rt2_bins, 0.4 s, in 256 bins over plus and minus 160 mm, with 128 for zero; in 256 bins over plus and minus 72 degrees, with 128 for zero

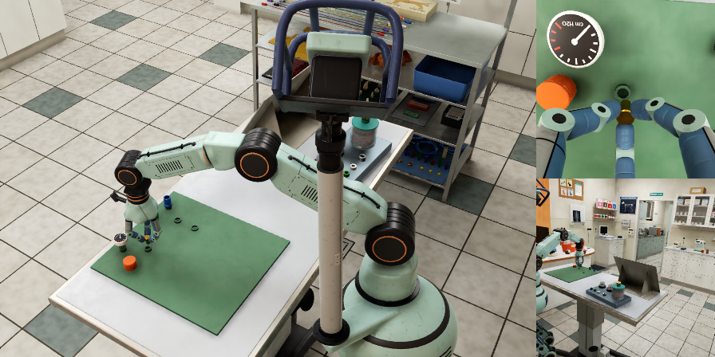R 431 488 63, 1 -1 -100, 6 -100 1, 13, tips 0 -14 146, 12 7 146, -14 7 146. Base. Camera -721 733 1225, 67 -37 -64, -49 -87 0

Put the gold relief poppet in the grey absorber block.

0 129 62 158 127 128 131 255 128 128 128 128 128 128 128 128 128 128 128 128
